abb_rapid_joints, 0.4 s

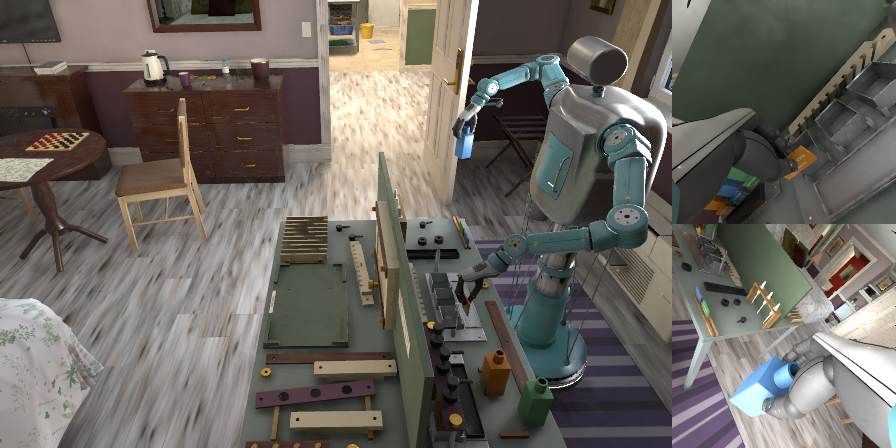R joints 66 109 -73 126 98 -40 -10, 334 -420 274, 0 0 -100, 91 42 0, 47, tips 15 15 125, 21 78 125, 4 78 125. L joints 40 64 -60 87 30 -37 45, 523 456 90, 12 16 -98, -99 -3 -13, 1, tips 15 -37 124, 22 -53 126, 4 -54 125. Torso joints 421. Base. Camera 919 1518 1050, 0 -84 -54, -100 1 -2
T_ROB_R: MoveAbsJ [65.6,109.2,-73.4,126.1,97.9,-40.5,-10.3], vmax, fine, tool0;
T_ROB_R: g_MoveTo 47.5;
T_ROB_R: Set_thumb [15.4,15.4,124.5];
T_ROB_R: Set_index [21.4,77.6,125.2];
T_ROB_R: Set_middle [4.2,78.1,125.2];
T_ROB_L: MoveAbsJ [40.0,63.9,-59.7,86.7,30.0,-36.8,44.5], vmax, fine, tool0;
T_ROB_L: g_MoveTo 1.2;
T_ROB_L: Set_thumb [15.0,-37.3,124.1];
T_ROB_L: Set_index [21.5,-52.7,125.6];
T_ROB_L: Set_middle [4.0,-54.2,125.2];
Set_torso [420.6];
Set_base [0.0,0.0,0.0];

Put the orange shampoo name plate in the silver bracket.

T_ROB_R: g_MoveTo 32.6;
T_ROB_R: Set_thumb [16.2,27.7,123.2];
T_ROB_R: Set_index [21.1,69.6,124.2];
T_ROB_R: Set_middle [4.2,73.3,124.3];
T_ROB_L: MoveAbsJ [39.6,63.8,-59.6,86.3,29.4,-36.4,44.7], vmax, fine, tool0;
T_ROB_L: g_MoveTo 0.0;
T_ROB_L: Set_thumb [15.9,-44.4,122.1];
T_ROB_L: Set_index [21.2,-47.7,124.4];
T_ROB_L: Set_middle [4.1,-52.1,124.3];
Set_base [0.0,-0.1,0.0];
